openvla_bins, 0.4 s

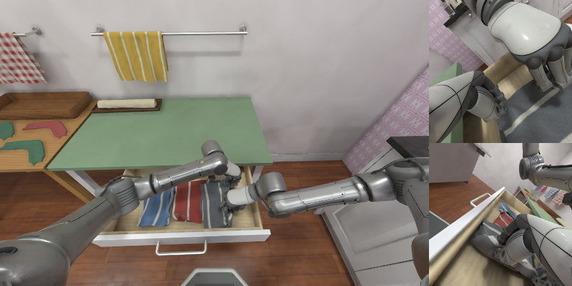R 68 287 686, -15 68 71, -99 -10 -11, 0, tips 18 44 133, 24 60 135, 7 61 135, -11 57 131. L 66 198 773, -16 69 71, -99 -11 -12, 0, tips 18 -46 133, 25 -62 135, 7 -60 135, -11 -55 132. Base. Head 0 46. Camera 1427, 0 -69 -72

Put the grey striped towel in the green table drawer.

145 135 135 128 128 128 0 128 128 128 128 128 128 128 128 128 128 128 128 145 135 136 128 128 128 0 128 128 128 128 128 128 128 128 128 128 128 128 128 128 128 128 128
